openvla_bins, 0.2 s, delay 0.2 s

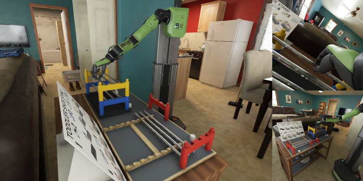R -250 -84 927, -23 95 21, -83 -8 -56, 6, tips 15 37 125, 21 58 127, 4 58 126, -10 40 66. Base. Camera 441, 3 -94 -34

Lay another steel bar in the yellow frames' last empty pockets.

128 128 128 128 128 128 11 128 119 131 128 134 130 128 132 130 128 128 128 128 128 128
